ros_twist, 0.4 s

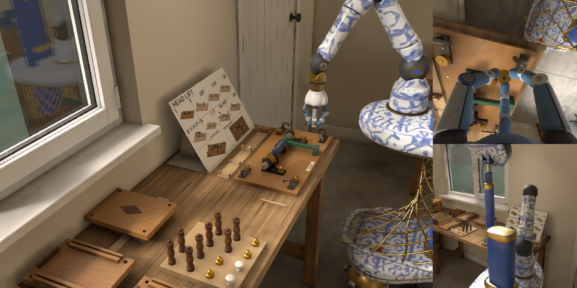R 380 186 85, 1 0 -100, -96 29 -1, 19, tips 0 -18 147, 15 8 146, -15 9 146. Base. Camera -66 1803 893, 43 -77 -47, -88 -46 -5

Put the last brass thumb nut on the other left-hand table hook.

twist: {linear: {x: -0.094, y: 0.048, z: -0.041}, angular: {x: 0.01, y: 0.02, z: 0.95}}
gripper: {position: 0.004}
thumb: {thumb_x: 0.000, thumb_y: 0.000, thumb_z: 0.000}
index: {index_x: 0.000, index_y: 0.000, index_z: 0.000}
middle: {middle_x: 0.000, middle_y: 0.000, middle_z: 0.000}
cmd_vel: {linear: {x: 0.000, y: 0.000}, angular: {z: 0.000}}
